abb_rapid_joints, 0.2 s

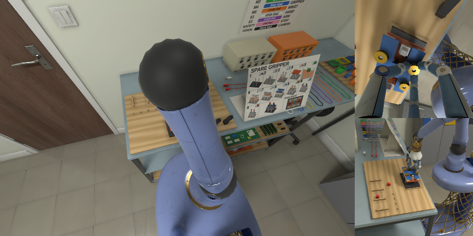R joints -56 22 -70 137 32 40 148, 359 -32 108, 0 0 -100, -100 9 0, 19, tips 0 -17 145, 15 8 146, -15 9 146. Torso joints 518. Base. Head -15 57. Camera 7 132 729, 52 -14 -84, -27 -96 0
MoveAbsJ [-56.5,21.6,-69.6,136.5,32.0,40.4,147.9], vmax, fine, tool0;
g_MoveTo 19.0;
Set_thumb [0.0,-17.3,145.4];
Set_index [15.3,8.3,146.0];
Set_middle [-15.2,9.3,145.9];
Set_torso [517.9];
Set_base [0.0,0.0,0.0];
Set_head [-15.4,57.2];

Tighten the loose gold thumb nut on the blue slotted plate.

MoveAbsJ [-57.0,21.6,-69.9,136.5,31.6,40.5,148.3], vmax, fine, tool0;
g_MoveTo 17.3;
Set_thumb [0.0,-18.4,145.5];
Set_index [16.5,8.2,146.0];
Set_middle [-15.2,10.1,145.9];
